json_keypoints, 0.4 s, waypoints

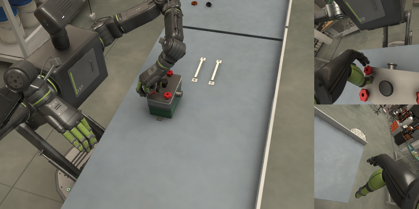R 379 -355 356, 0 0 -100, 100 0 0, 96, tips 15 -12 123, 21 106 124, 4 106 125, -13 107 122, -28 104 102. L 354 81 136, 0 1 -100, 71 71 1, 40, tips 15 -19 124, 23 -74 125, 7 -74 125, -10 -39 64, -21 -39 59. Base. Camera 915 -759 1092, -38 59 -72, 88 48 -7
{"right": {"points": [379.1, -355.6, 475.5, 320.8, -355.4, 355.7, 436.8, -355.4, 355.4], "thumb": [15.0, -12.0, 123.1], "index": [21.1, 105.6, 124.2], "middle": [4.0, 106.3, 125.3], "ring": [-12.5, 106.7, 121.6], "little": [-28.1, 104.4, 102.2]}, "left": {"points": [354.3, 79.2, 255.9, 375.7, 102.3, 136.2, 333.1, 59.4, 135.6], "thumb": [15.2, -18.8, 124.3], "index": [23.4, -74.3, 125.2], "middle": [6.6, -74.3, 124.9], "ring": [-9.9, -39.2, 64.2], "little": [-21.3, -39.1, 58.8]}, "base": [0.0, 0.0, 0.000]}

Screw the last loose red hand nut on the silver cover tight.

{"right": {"points": [378.7, -355.7, 475.4, 320.5, -355.7, 355.6, 436.5, -355.7, 355.3], "thumb": [14.9, -12.0, 123.1]}, "left": {"points": [352.3, 79.6, 256.0, 350.1, 112.1, 136.5, 355.2, 50.8, 135.6], "thumb": [15.3, -18.9, 124.3], "index": [23.9, -74.9, 125.6], "middle": [6.7, -74.5, 124.9], "ring": [-9.9, -40.3, 66.1], "little": [-20.9, -38.9, 59.3]}, "base": [0.4, -0.8, 0.000]}
